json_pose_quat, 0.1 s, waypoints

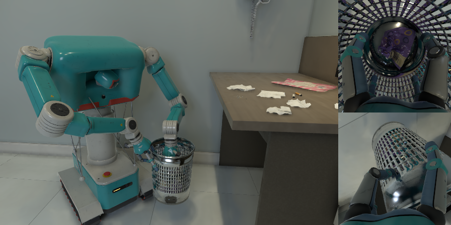R 387 93 370, 18 46 -87, 31 81 49, 0, tips 0 -8 121, 75 0 122, 0 3 122, -83 0 119. L 421 181 298, 14 -8 -99, 44 -89 14, 122, tips 0 68 123, 68 0 123, 0 -68 123, -68 0 123. Camera 1132 -401 898, -74 59 -31, 62 78 0
{"right": {"position": [0.387, 0.093, 0.370], "rotation": [0.046, 0.176, 0.951, 0.251], "gripper": 0.000, "thumb": [0.000, -0.008, 0.121], "index": [0.075, 0.000, 0.122], "middle": [0.000, 0.003, 0.122], "ring": [-0.083, 0.000, 0.119]}, "left": {"position": [0.421, 0.181, 0.298], "rotation": [0.057, 0.969, 0.232, 0.061], "gripper": 0.122, "thumb": [0.000, 0.068, 0.123], "index": [0.068, 0.000, 0.123], "middle": [0.000, -0.068, 0.123], "ring": [-0.068, 0.000, 0.123]}}

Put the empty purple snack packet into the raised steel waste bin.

{"right": {"position": [0.386, 0.093, 0.349], "rotation": [0.047, 0.177, 0.947, 0.263], "thumb": [0.000, 0.014, 0.105], "index": [0.076, 0.000, 0.121], "middle": [0.000, -0.031, 0.085], "ring": [-0.085, 0.000, 0.118]}, "left": {"position": [0.420, 0.182, 0.361], "rotation": [0.059, 0.969, 0.233, 0.062], "gripper": 0.123, "thumb": [0.000, 0.067, 0.123], "ring": [-0.069, 0.000, 0.124]}}
